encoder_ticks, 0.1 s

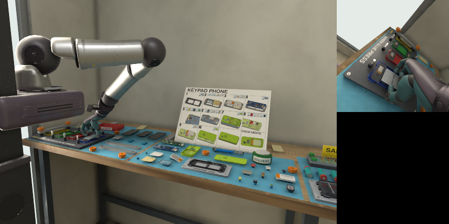R joints 45 86 57 114 -71 26 -43, 390 145 816, 0 0 -100, -2 100 0, 23, tips 16 21 106, 17 73 108, 6 45 63, -10 43 56, -22 42 51. Torso joints 766. Base. Camera -368 -639 1130, 89 43 -17, 44 -90 2
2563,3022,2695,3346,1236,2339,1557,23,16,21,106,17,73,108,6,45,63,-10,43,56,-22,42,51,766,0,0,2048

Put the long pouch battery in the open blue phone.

2563,3022,2694,3346,1235,2338,1557,8,16,24,105,17,69,107,6,45,63,-10,44,55,-21,41,52,766,0,0,2048
